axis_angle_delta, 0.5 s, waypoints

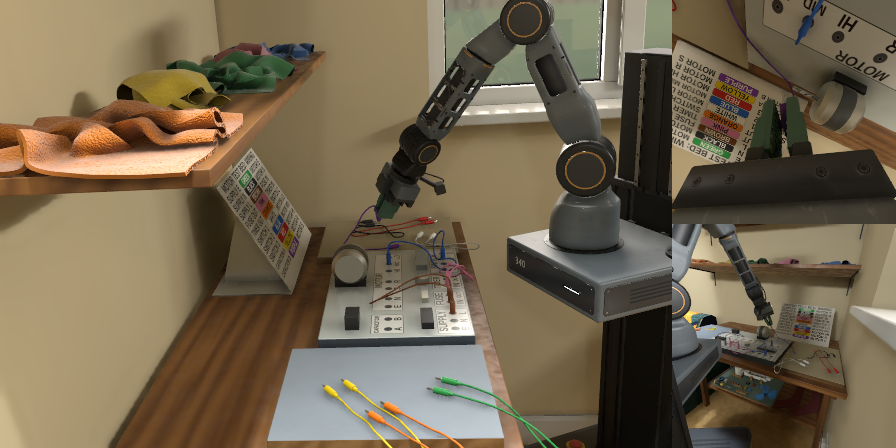R 376 -305 177, 30 -42 -86, 2 90 -43, 10. Base. Camera 1025 1191 676, -32 -90 -31, -93 35 -6

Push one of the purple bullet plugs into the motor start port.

position: 3.0 11.3 -3.8; rotation: 0.81 -0.49 0.32 29.2; gripper: 0.0
base: 0.0 0.0 0.0
